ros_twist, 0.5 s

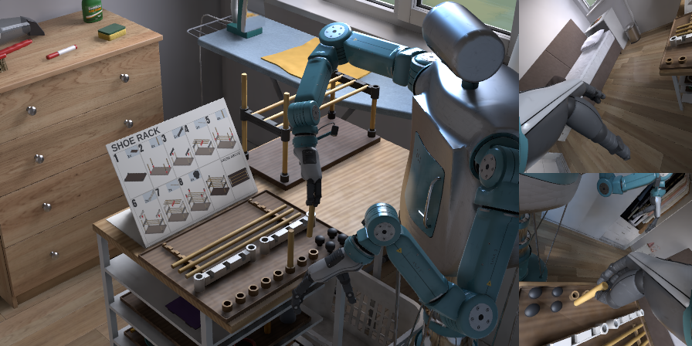R 361 -161 175, 1 0 -100, 11 99 0, 6, tips 15 37 124, 24 61 125, 6 55 124. L 444 311 234, 0 0 -100, -100 0 0, 96, tips 15 12 123, 21 -106 124, 4 -106 125. Base. Camera 811 1601 1362, -15 -84 -52, -98 17 0

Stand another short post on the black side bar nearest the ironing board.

right_twist: {linear: {x: 0.040, y: -0.226, z: 0.123}, angular: {x: 0.00, y: 0.01, z: -0.75}}
right_gripper: {position: 0.000}
right_thumb: {thumb_x: 0.000, thumb_y: 0.000, thumb_z: 0.000}
right_index: {index_x: 0.000, index_y: 0.000, index_z: 0.000}
right_middle: {middle_x: 0.000, middle_y: 0.000, middle_z: 0.000}
left_twist: {linear: {x: 0.000, y: 0.000, z: 0.000}, angular: {x: 0.00, y: 0.00, z: 0.00}}
left_gripper: {position: 0.096}
left_thumb: {thumb_x: 0.000, thumb_y: 0.000, thumb_z: 0.000}
left_index: {index_x: 0.000, index_y: 0.000, index_z: 0.000}
left_middle: {middle_x: 0.000, middle_y: 0.000, middle_z: 0.000}
cmd_vel: {linear: {x: 0.000, y: 0.000}, angular: {z: 0.000}}
